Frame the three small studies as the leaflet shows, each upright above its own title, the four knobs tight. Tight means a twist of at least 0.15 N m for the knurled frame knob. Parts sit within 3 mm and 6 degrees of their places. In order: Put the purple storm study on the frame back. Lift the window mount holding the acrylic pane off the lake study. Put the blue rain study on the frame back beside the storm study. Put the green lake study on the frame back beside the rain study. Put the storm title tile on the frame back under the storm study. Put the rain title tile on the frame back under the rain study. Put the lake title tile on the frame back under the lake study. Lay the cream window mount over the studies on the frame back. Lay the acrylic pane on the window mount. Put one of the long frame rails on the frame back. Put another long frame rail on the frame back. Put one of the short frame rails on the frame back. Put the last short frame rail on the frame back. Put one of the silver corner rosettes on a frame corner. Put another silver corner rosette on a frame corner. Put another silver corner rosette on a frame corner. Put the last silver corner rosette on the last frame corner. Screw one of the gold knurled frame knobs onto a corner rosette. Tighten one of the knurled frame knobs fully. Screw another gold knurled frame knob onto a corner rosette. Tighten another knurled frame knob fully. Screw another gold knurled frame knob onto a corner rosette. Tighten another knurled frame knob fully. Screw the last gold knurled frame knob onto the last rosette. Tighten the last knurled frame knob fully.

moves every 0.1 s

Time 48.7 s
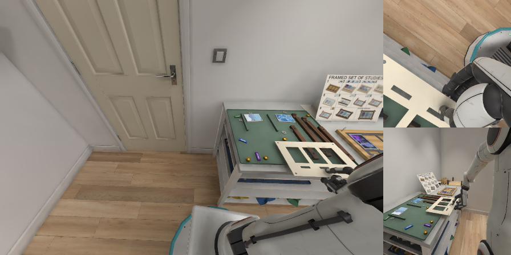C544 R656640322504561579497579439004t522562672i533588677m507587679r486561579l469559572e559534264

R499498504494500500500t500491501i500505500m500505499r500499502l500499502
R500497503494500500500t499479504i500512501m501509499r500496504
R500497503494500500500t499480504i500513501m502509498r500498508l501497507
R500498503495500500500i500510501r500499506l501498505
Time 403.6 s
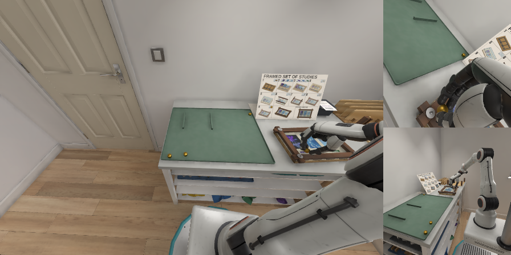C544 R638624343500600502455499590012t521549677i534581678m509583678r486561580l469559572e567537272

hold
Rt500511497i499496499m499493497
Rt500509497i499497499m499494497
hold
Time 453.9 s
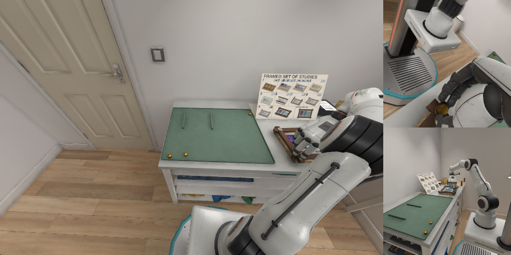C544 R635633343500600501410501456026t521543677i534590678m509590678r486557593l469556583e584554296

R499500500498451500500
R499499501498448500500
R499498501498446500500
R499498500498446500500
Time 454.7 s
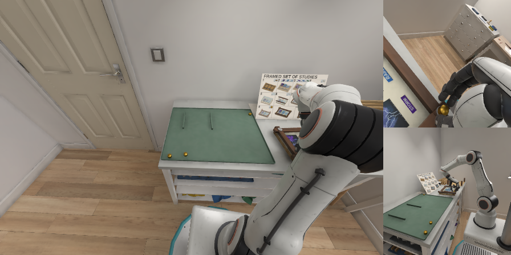C544 R635633343499600500546500411026t521543677i534591678m509590678r486557593l470556584e561540289

R498498500500447499500
R498498500501449500500
R498498500501450500500
R499498499501453499500
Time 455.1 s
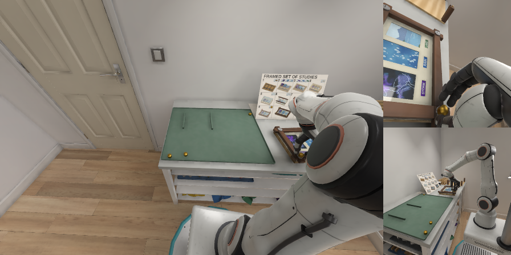C544 R635633343499600498595501469026t521543677i534591678m509590678r486557593l470556584e548533270

R499498499502456500500
R499498499502462500500
R499498499502471499500
R499499499502477500500
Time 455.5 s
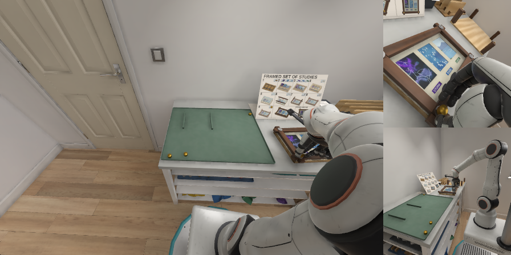C544 R635633343500600498597501525026t521543677i534591678m509590678r486557593l470556584e541532259

R500499499502480500500
R500499499502481500500
R500499499501480500500
R501498500501481500500
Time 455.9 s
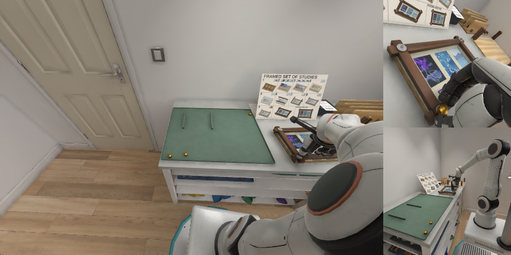C544 R635633343500600498584501554026t521543677i534591678m509590678r486557593l470556584e539532257

R501499500501481500500
R500499499501481501500
R500499499501482501500
R501499500502482501500
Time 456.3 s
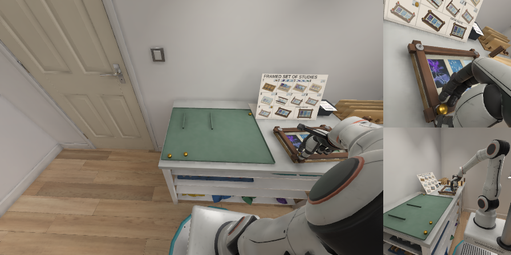C544 R635633343500600498566501575026t521543677i534591678m509590678r486557593l470556584e540532258

R501500500501481501500
R500500499501478501500
R500499500501476501500
R500499500501476501500
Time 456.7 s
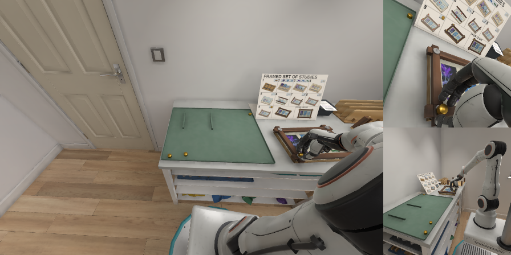C544 R635633343500600499538501593026t521543677i534591678m509590678r486557593l470556584e545532262

R500499500501475501500
R500500500501470501500
R501501499500464502500
R501501499500459502500
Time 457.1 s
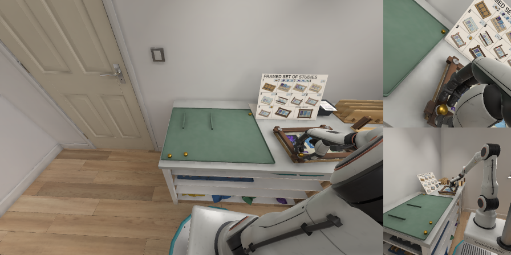C544 R635633343501600499493501600026t521543677i534591678m509590678r486557593l470556584e556534267

R500500500500454502500
R500500500499455502500
R500501500499473503500
hold
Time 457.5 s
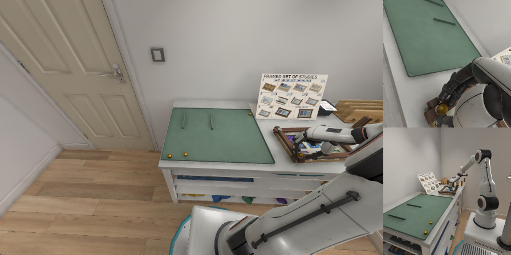C544 R635633343501600500439501580026t521543677i534591678m509590678r486557593l470556584e571539275

hold
hold
R500499500500500500500t500503500i499496500m500497500
Rt500505500i499494500m500495500
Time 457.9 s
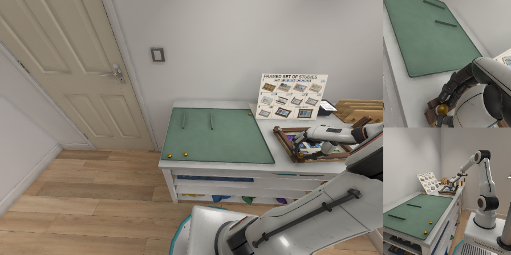C544 R635633343500600500439500579026t521543677i534590678m509590678r486557593l470556584e572540275

Ri500494500
R499499499t500504500i500494500m500495500
Rt500499500i500494500m500495500
Ri500499499m500495500
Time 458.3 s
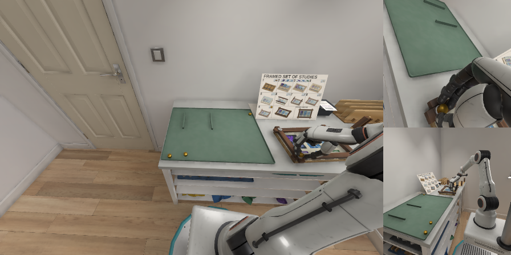C544 R635633343500600500439500579015t521546677i534583679m509583678r486557593l470556584e572540275

Rt501503499i500497499m500500499
Rt501508498i499496498m500498498r500500498l500500498
Rt501511497i499494498m500497498r500500496l500500496
Rt501508498l501500496
R499499500500505500500r499500496l501501496
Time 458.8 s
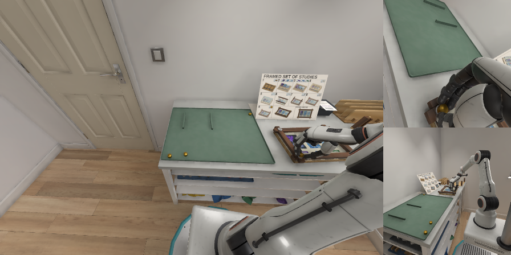C544 R635633343500600500439500579013t521548676i534582678m509583677r486557590l470556581e572540275

R499499500500524499500r499500496l501501496
R499499500500541499500t501509498r500501496
R499498499500546499500r500501496l500501497
R499498499500544498500t502511497i498494498r500501496l500501497
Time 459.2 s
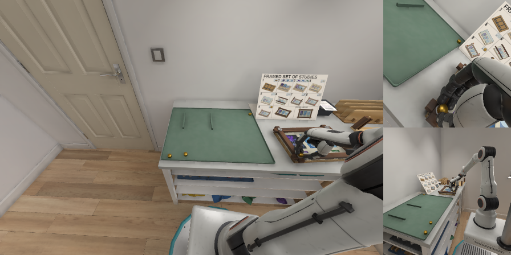C544 R635633343499600499476501597013t520548676i534582678m509582677r486558586l470557577e560535269

R499498500501538498500m499496498r500501496l500501497
R499498500501532498500r500501497l500501497
R499498500501527498500r499501497
R499499500500525497500
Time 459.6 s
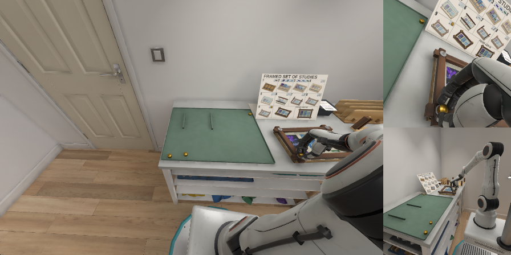C544 R635633343498600500534501594012t520548676i534582678m508582677r486559581l469559573e547532262

R500499500499524498500m500497499r499502499l500501499
R500498500500522498500
R500498500500520498500
R500498501500518498500
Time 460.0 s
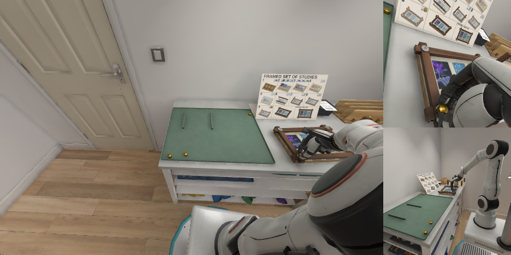C544 R635633343499600500561501580012t521548676i534582678m508582677r485560580l469560572e540532259

R500498501500518499500
R500498501499518499500
R500498501499519499500
R500498501500520499500
